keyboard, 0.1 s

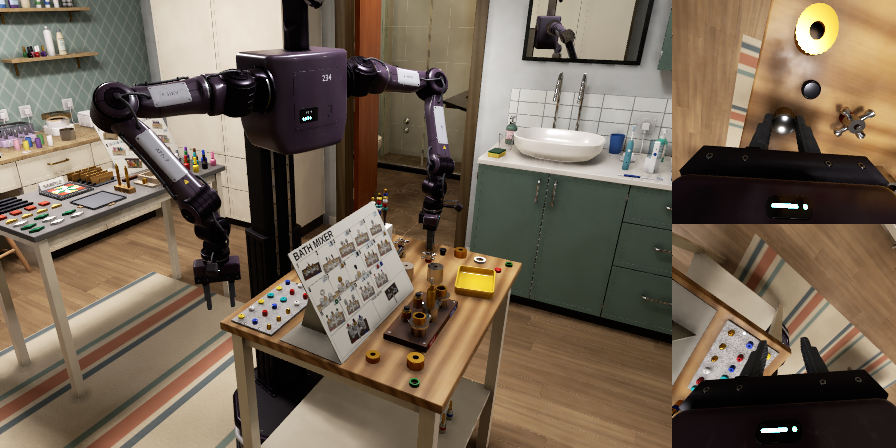R -301 703 1127, 0 100 1, -98 0 -22, 47. L 330 788 1651, 0 100 0, -30 0 -95, 32. Base. Camera 814, 0 40 92, 100 1 0

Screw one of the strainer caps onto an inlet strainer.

L> x5
